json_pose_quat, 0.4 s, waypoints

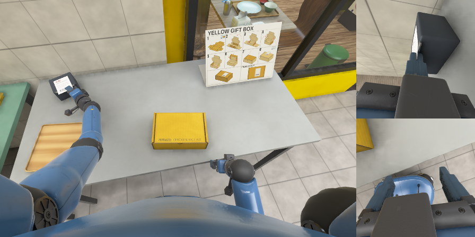R 316 -199 796, 38 0 -93, 0 -100 -1, 90. L 692 585 858, 64 76 -9, -8 -5 -100, 0. Base. Camera 97 0 1553, 51 0 -86, 1 -100 0
{"right": {"position": [0.316, -0.199, 0.796], "rotation": [0.002, -0.982, 0.002, -0.191], "gripper": 0.090}, "left": {"position": [0.692, 0.585, 0.858], "rotation": [0.636, -0.691, 0.261, -0.222], "gripper": 0.000}, "base": [0.000, 0.000, 0.000]}

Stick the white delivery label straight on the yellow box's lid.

{"left": {"position": [0.687, 0.580, 0.906], "rotation": [0.606, -0.718, 0.278, -0.200]}}
